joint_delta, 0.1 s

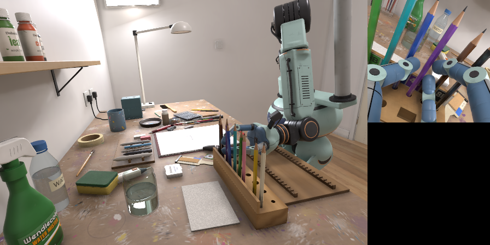R joints -54 56 103 45 -85 74, 472 428 90, 99 14 -1, 14 -99 -1, 16, tips 0 -20 147, 12 7 146, -12 7 146. Torso joints 194. Base. Camera 669 903 328, -16 -94 -30, -98 19 -7

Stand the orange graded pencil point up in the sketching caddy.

R497499505503497502501t500500500i500500500m500500500 B500500500
